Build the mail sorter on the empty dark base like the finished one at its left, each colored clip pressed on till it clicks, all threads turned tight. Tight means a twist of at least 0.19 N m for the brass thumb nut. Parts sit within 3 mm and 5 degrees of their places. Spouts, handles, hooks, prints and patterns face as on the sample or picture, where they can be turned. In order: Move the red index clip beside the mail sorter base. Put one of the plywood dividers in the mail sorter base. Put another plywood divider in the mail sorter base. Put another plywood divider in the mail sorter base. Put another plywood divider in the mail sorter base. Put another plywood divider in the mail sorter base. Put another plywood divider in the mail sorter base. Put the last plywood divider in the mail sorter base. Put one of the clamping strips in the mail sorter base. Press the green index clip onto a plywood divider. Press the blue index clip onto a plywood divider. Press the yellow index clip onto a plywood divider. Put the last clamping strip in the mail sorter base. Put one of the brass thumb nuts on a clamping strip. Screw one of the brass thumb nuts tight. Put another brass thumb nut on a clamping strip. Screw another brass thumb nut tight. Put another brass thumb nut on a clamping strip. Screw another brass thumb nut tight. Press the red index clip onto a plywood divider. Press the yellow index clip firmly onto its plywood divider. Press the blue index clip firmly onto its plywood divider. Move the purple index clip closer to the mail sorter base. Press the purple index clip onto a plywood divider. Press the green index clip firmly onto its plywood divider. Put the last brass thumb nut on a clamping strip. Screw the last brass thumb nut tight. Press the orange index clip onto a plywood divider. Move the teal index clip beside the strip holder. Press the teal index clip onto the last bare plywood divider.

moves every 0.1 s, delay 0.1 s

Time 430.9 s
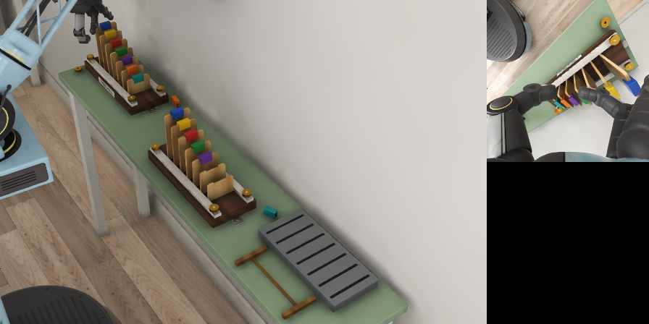C540 R373771740507600499513500599033t500470658i530625657m500527660r470624658e411655644

R473525533501495500500e483528535
R477536529e485531534
R479543526501499500500e485534533
R480545525e484535532
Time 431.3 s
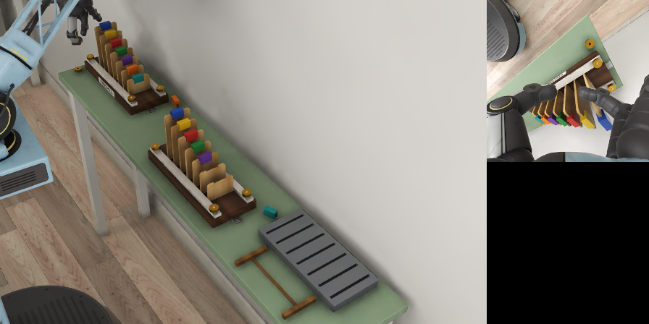C540 R364782751507600499509500600033t500470658i530625657m500527660r470624658e406664655

R481546525e483536530
R481545525e483537528
R482542523
R485536519
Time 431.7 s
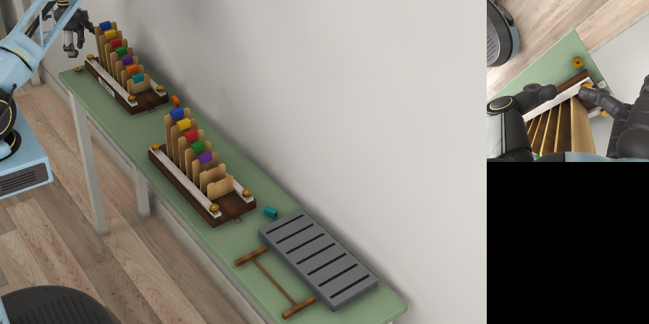C540 R356800762507600499508500600033t500470658i530625657m500527660r470624658e399680668

R490527513
R495520507
R499512502
hold
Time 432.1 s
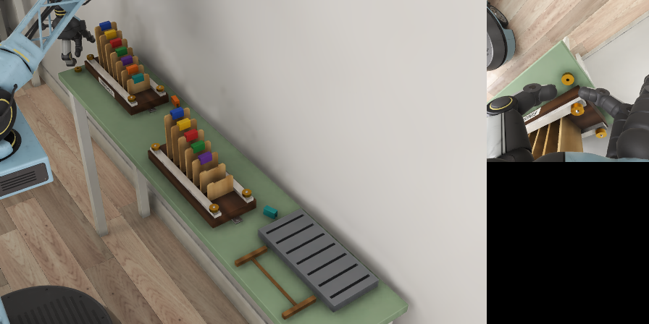C540 R352811767507600500509500600033t500470658i530625657m500527660r470624658e393689675

hold
R500499500
hold
R500503500
R500508500
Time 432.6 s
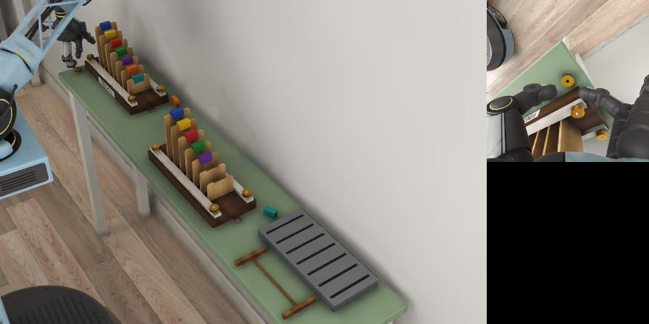C540 R352812767507600500508499600033t500470658i530625657m500527660r470624658e393690675

R500514500e500511504
R501518500e500512504
R501518500500501499500t500505500m500496500e499514505
R500517500t500507500m500495500e498511504
